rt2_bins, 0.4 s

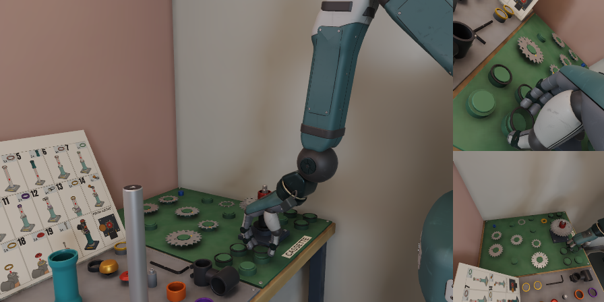R 477 -19 34, 2 0 -100, 100 -8 2, 36, tips 15 20 125, 21 71 125, 4 71 125. Base. Camera 91 632 405, 58 -79 -20, -81 -59 -1

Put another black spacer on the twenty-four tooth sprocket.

0 126 131 183 128 128 130 199 128 128 128 128 128 128 128 128 128 128 128 128
